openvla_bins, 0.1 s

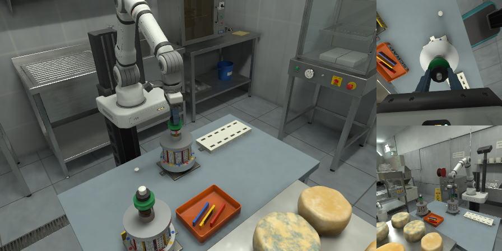R -53 -27 1034, 4 84 54, -29 -51 81, 38. Base. Camera 777, -4 -84 -54

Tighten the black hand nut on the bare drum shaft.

128 128 128 130 165 151 66 128 128 128
